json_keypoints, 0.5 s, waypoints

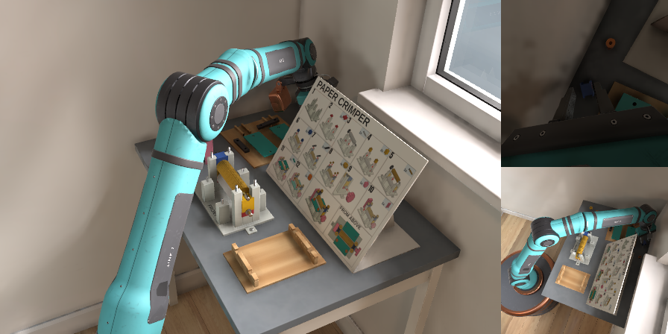R 946 241 58, 21 -28 -94, -92 -39 -9, 36. Camera -136 -617 903, 54 59 -60, 73 -68 0
{"arm": {"points": [921.1, 274.7, 170.1, 971.9, 251.6, 60.3, 921.0, 229.9, 55.4]}}

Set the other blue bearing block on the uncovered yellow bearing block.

{"arm": {"points": [920.5, 274.2, 148.1, 971.7, 252.0, 38.3, 921.1, 229.6, 33.3]}}
